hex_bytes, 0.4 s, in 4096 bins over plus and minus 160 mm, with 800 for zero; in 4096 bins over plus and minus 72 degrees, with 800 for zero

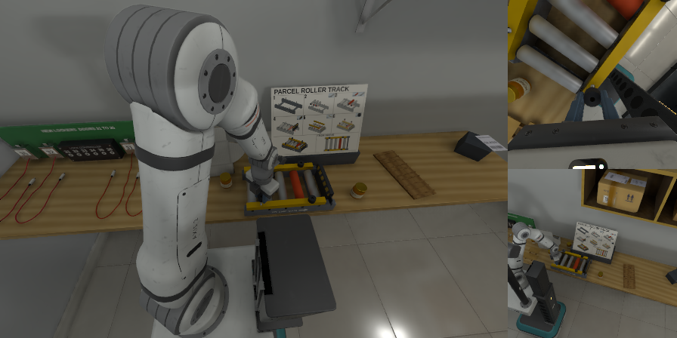R 28 619 377, 0 100 0, 72 0 -70, 28. Base. Head -95 50. Camera 746, 0 77 64, 100 0 0

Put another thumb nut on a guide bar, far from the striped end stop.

7F37FE978800800800FDC800800800800800
